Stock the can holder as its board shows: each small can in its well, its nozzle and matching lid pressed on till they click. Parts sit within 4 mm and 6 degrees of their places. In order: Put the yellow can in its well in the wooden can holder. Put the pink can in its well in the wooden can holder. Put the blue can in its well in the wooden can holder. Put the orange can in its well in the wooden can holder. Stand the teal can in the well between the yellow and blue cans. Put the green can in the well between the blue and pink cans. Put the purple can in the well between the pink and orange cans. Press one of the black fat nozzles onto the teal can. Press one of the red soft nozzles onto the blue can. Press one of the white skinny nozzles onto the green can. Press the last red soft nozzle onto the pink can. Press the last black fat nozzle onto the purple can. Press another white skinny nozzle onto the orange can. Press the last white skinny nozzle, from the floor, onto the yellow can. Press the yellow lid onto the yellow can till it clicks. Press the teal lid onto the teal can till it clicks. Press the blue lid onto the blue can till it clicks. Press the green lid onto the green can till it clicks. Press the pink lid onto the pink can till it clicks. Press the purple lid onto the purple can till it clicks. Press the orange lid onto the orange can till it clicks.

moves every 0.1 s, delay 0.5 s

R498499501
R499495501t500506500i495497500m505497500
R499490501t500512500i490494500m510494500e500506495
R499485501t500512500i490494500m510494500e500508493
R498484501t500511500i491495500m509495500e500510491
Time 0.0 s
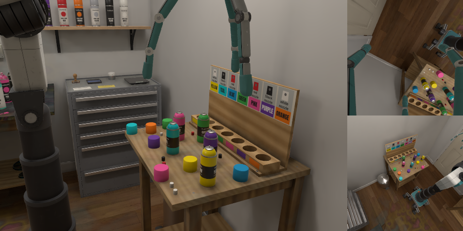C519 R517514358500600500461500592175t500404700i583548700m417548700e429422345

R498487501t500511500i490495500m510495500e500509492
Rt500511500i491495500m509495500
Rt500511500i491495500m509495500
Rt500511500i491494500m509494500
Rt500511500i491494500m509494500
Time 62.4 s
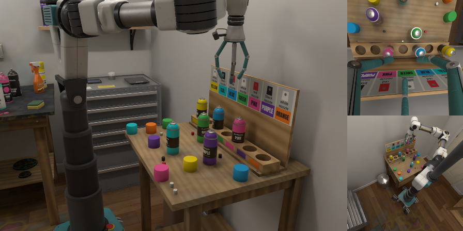C519 R559548520501599514504486599064t500462700i533519699m467519700e513488430

R505492476508467491500
R502494485505480494500
hold
hold
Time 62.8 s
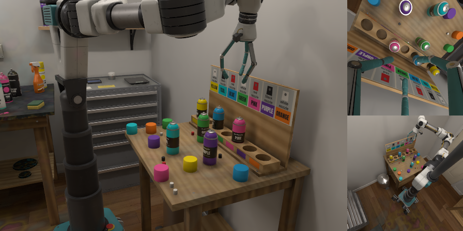C519 R563544507497596526446476581064t500462700i533519699m466519700e506490420

hold
hold
hold
Rt500506502i499499502m502499501
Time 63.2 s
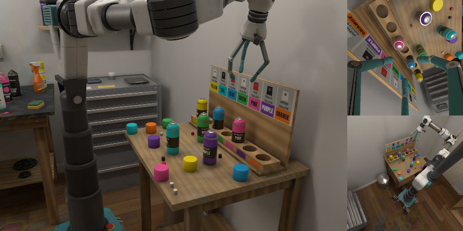C519 R565542498494594534417476550064t500462700i533519699m466519700e501490415

Rt500533505i492497506m507496507
Rt500567500i477491512m521487511
Rt500589482i468488510m529482510
Rt500577470i472489505m526484505
Rm515491501
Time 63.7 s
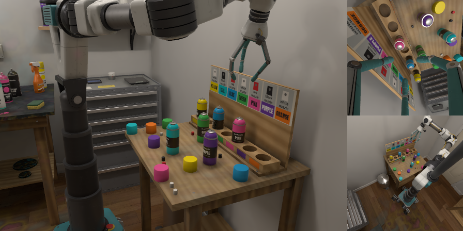C519 R565541498494594535415477547063t500462700i533519699m466519700e500490414

Ri492497499m507496499
Rt500506495i496499499m505499499
Ri496497499
Ri498497500 B499497500
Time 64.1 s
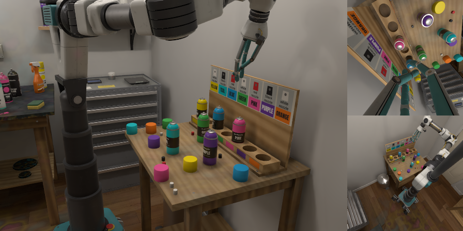C519 R565541498494594534415477547037t500549693i508510713m489505713e501490414

B498488500
B495475500
B493462501
B491453501
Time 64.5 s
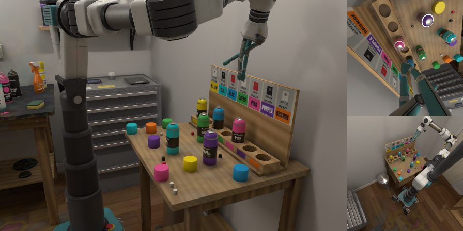C519 R565541498494594534415477547047t500578674i499509713m499497712e501490414

B490449500
B490451500
R499499500 B492458501
B494468501
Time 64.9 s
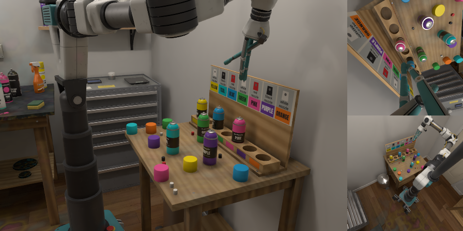C519 R567541493494594534415477547048t500579673i498508713m499497712e502490410

R494495510499499499500 B496480500
hold
hold
hold
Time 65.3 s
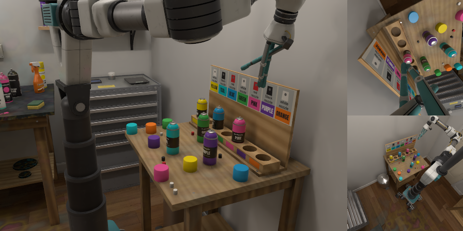C519 R578542470493593535415476547048t500579673i498508713m499497712e511490390

hold
hold
hold
hold
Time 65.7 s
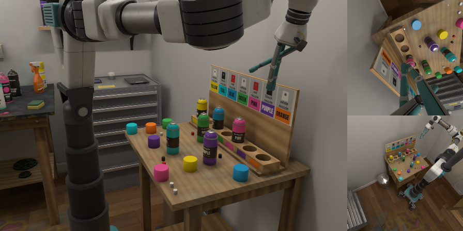C519 R581542464493594535415477547048t500579673i498508713m499497712e516490382

hold
hold
hold
R499498502 B500500500
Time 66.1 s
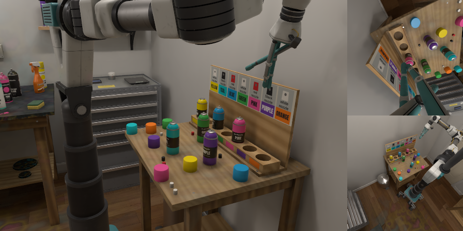C519 R579541467494594534414477547048t500579673i498508713m499497712e515490382

R507495505
R518493509
R534492517
R546492524
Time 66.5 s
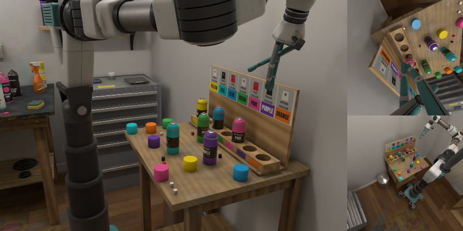C519 R580542465493594534415477547048t500579673i498508713m499497712e516490382

R555492528
R558493530
R556497528e535494560
R552501525500501499500
